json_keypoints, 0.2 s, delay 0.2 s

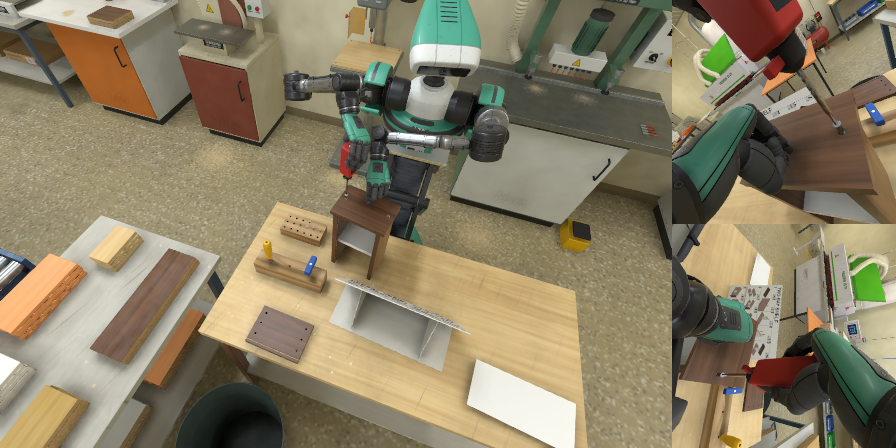R 451 -168 498, 36 -20 -91, 48 87 0, 35, tips 12 22 124, 17 72 125, 2 73 126, -15 66 122, -27 66 109. L 443 -91 335, 32 6 -95, -92 -23 -32, 0, tips 21 -44 80, 17 -50 125, 6 -44 75, -10 -40 66, -22 -39 60. Base. Camera 1208 30 1209, -58 -18 -80, -33 94 3
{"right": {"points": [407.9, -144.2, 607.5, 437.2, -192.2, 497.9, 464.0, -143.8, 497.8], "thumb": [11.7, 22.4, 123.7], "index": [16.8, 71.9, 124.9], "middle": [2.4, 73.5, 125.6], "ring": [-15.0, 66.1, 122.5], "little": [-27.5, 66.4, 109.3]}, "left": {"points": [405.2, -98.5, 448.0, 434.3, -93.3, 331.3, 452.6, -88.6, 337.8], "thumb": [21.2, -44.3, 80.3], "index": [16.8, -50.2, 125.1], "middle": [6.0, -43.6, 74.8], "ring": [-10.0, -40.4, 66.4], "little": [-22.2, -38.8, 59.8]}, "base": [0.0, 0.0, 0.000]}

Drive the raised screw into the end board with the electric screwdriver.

{"right": {"points": [408.7, -144.4, 604.4, 441.0, -186.0, 494.7, 460.6, -150.8, 494.5], "thumb": [26.4, 74.5, 95.7], "index": [19.8, 39.3, 112.9], "middle": [3.3, 53.4, 118.8], "ring": [-12.7, 64.0, 121.6], "little": [-27.4, 66.3, 109.3]}, "left": {"points": [415.8, -97.5, 427.9, 441.1, -90.9, 310.4, 459.6, -86.2, 316.3], "thumb": [22.0, -44.8, 80.0], "index": [15.0, -62.2, 127.2], "middle": [6.0, -43.6, 74.7], "ring": [-9.9, -40.6, 66.4], "little": [-22.1, -38.9, 59.7]}, "base": [0.1, 0.2, 0.000]}
